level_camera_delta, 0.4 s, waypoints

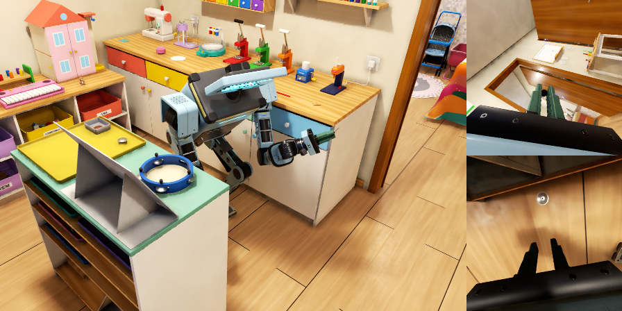R -60 1435 1307, 1 100 0, -76 0 65, 26. L 452 769 1389, 88 -47 -8, 47 88 3, 11. Base. Camera 1608, 1 54 84, 100 -3 0

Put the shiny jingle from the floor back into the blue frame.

R427534439464500531500 L501504500500500500489 B500500500
